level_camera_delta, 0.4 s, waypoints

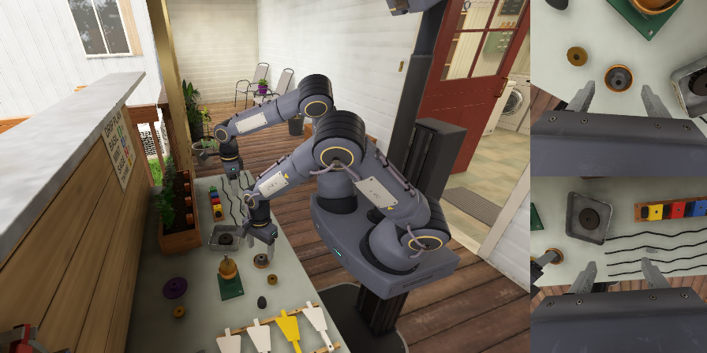R -136 500 788, 0 100 0, -30 0 95, 71. L -32 625 589, 0 100 0, -77 0 63, 74. Base. Camera 690, -1 50 87, 100 3 0

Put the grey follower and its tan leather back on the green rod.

R501500500500500500500 L502513502500494500500
